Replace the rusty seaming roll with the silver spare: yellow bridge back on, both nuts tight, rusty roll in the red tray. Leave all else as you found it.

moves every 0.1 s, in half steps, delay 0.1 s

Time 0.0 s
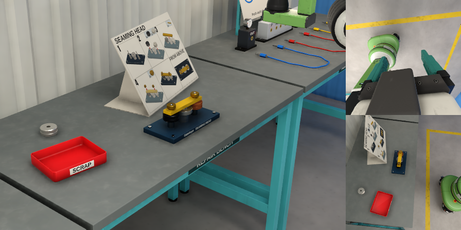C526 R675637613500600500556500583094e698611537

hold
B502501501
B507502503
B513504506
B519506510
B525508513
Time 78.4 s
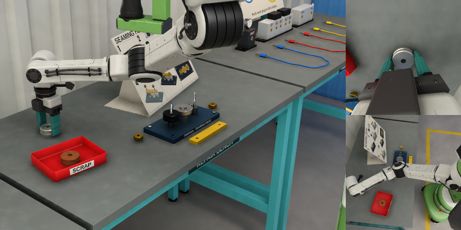C526 R408696630500600500422500563056e489626602

R527450506
R553440513
R584448522e585518526
R607460527e600528518
R619468529
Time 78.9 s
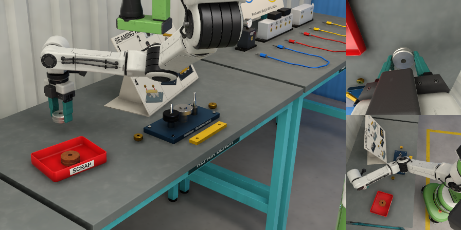C526 R422684634500600501422499563056e501627608

R621468530
R621470528
R621472528
R621470530e593512491
R621470530
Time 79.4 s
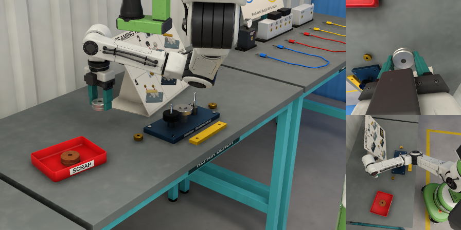C526 R456676642500600501422499563056e534633609

R621470530
R621470530
R621470530
R621472530e591476486
R621476530e592470484
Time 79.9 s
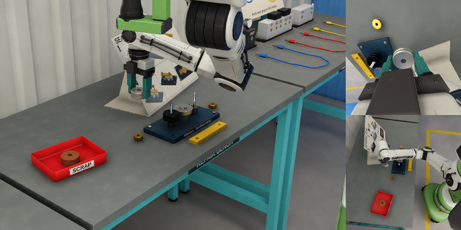C526 R488669650500600500422499563056e558631605

R621478530
R617482527
R613486526
R601492524
R586496520
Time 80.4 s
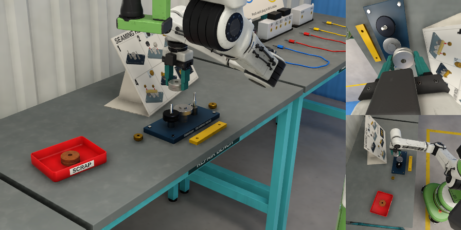C526 R516665657500600500422500563056e574627600

R562502516e525500482
R543508511e514504486
R521512505
R510512502
R502510500
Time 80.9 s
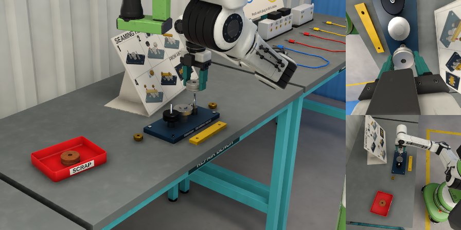C526 R528668660500600500422500563056e581626595

R500504500
hold
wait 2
R500498500
R500500500
R500504502
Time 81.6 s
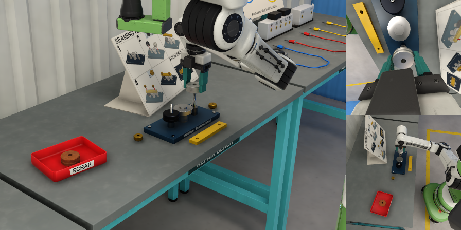C526 R528669661500600500422500563056e581627595

R500506502
R500508500
R500508498
R502508498
R500508500
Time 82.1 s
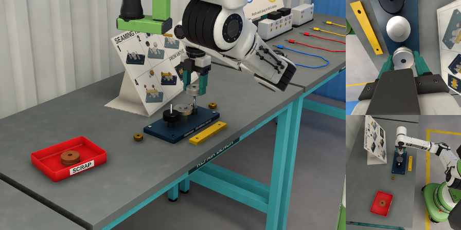C526 R528672661500600500422500563056e581628594

R500508500
R500508500
R500508500
R500508500
R500508500
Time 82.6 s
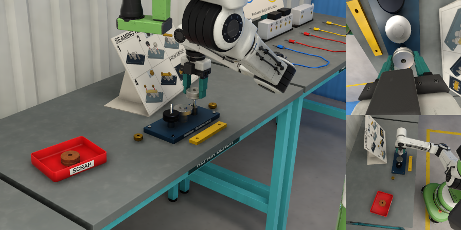C526 R528675661500600500422500563056e581629594

R500508500
R500508498
R500508498
R500508500
R500508500
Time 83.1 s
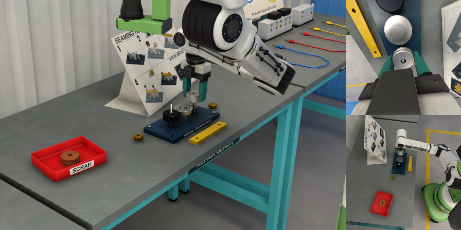C526 R528678661500600500422500563056e580630593

R500508500
R498510500
R498510500
R498508500
R498508500
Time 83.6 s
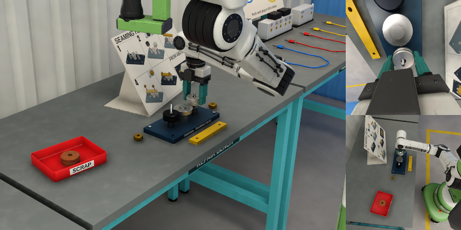C526 R528681661500600500422500563056e580631593

R498508500
R498510500
R498510500
R498508500
R498508500
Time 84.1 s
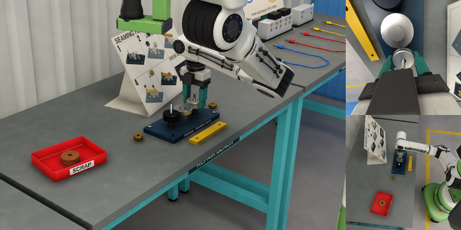C526 R528684661500600500422500563056e579631592

R498506500
hold
R498498500
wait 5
R498500500500500500515
hold
hold
hold
R498500498
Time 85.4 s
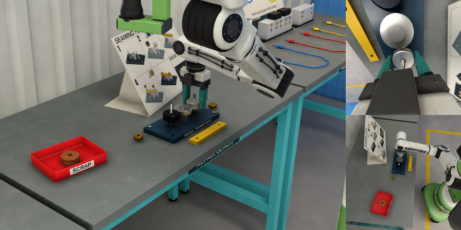C526 R528685661500600500422500563067e579632592

hold
R500494500
R500480500
R500458498
R503432492
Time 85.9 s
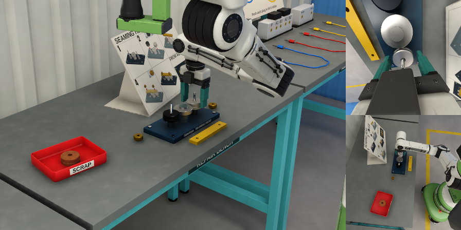C526 R528682661500600500422500563071e579631592

R507424485500514500490
R510442477500546500500
R510466473498576500500e493528479
R508482473498596500500e493528479
R508490473500604500500e505514481
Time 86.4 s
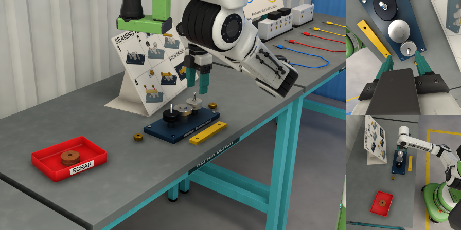C526 R530667656500600500453500588061e582630591

R513492472500608500500e521498481
R511496467498610500500e524496479
R512498465498610500500e524496478
R512500465500608500500e528494476
R514500466500608500500e530492475
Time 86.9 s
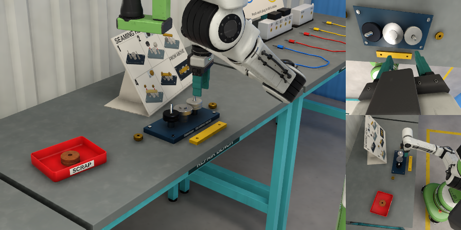C526 R533666647500600500548500588061e586632585

R514500464500608502500e521500473
R512500465498610502500e517504472
R511502467498610500500e518500475
R511506469500608500500e520496477
R510508473500608500500e516500476
